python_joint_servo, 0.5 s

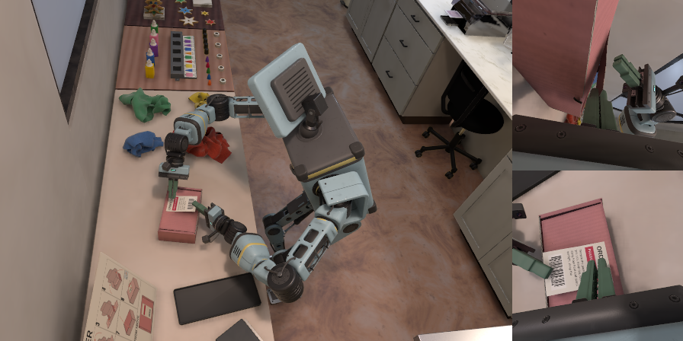R joints 106 22 -75 79 90 -65 -22, 613 -2 111, 15 56 -82, 96 -26 -1, 4. L joints 102 47 -107 116 128 26 38, 526 40 86, 60 -79 -11, 13 -4 99, 0. Torso joints 391. Base. Camera 673 952 1382, -25 -61 -75, -97 23 13
right.servo_j([1.850, 0.380, -1.302, 1.375, 1.565, -1.143, -0.383])
right.gripper.move(0.004)
left.servo_j([1.780, 0.812, -1.867, 2.030, 2.234, 0.454, 0.668])
left.gripper.move(0.000)
torso.move(0.391)
base.move(0.000, 0.000, 0.000)

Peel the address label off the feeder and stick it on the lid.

right.servo_j([1.792, 0.373, -1.313, 1.354, 1.531, -1.097, -0.411])
right.gripper.move(0.007)
left.servo_j([1.774, 0.813, -1.860, 2.022, 2.222, 0.442, 0.679])
